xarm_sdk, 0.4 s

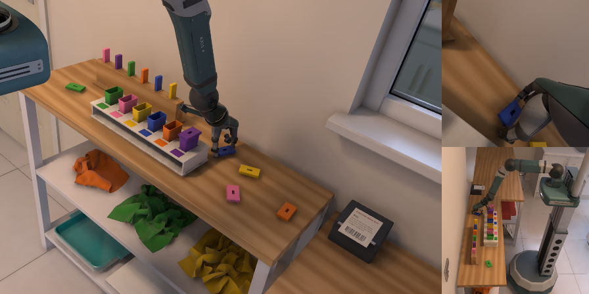R 648 -118 17, -1 -14 -99, 100 -3 -1, 40, tips 15 9 124, 15 86 125, 6 43 70. Camera -194 -680 737, 67 46 -58, 64 -75 15
arm.set_servo_cartesian([647.7, -118.2, 16.6, -179.7, 8.0, 88.6])
arm.set_gripper_position(358)
arm.move_thumb(14.6, 9.2, 124.2)
arm.move_index(14.8, 85.9, 125.4)
arm.move_middle(6.3, 43.3, 69.8)

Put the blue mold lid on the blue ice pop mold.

arm.set_servo_cartesian([648.1, -118.1, 16.8, -179.8, 7.9, 88.4])
arm.set_gripper_position(319)
arm.move_thumb(14.6, 12.6, 124.2)
arm.move_index(14.8, 82.3, 125.4)
arm.move_middle(6.3, 43.3, 74.0)
